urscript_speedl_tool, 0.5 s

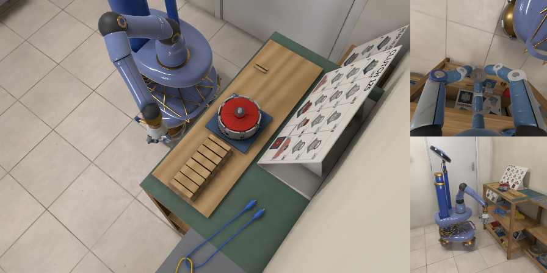R -264 1367 619, -1 100 0, 81 1 59, 26, tips 0 -22 145, 20 10 145, -16 8 143. Base. Camera 1838, -4 91 41, 100 5 0

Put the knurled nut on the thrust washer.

speedl(in_tool([0.001, 0.000, -0.181, 0.01, -0.01, -0.45]), a=5)
rq_move(234)
set_thumb([0.000, 0.004, -0.001])
set_index([0.000, 0.000, 0.000])
set_middle([-0.001, -0.003, 0.000])
set_base([0.000, 0.000, 0.000])
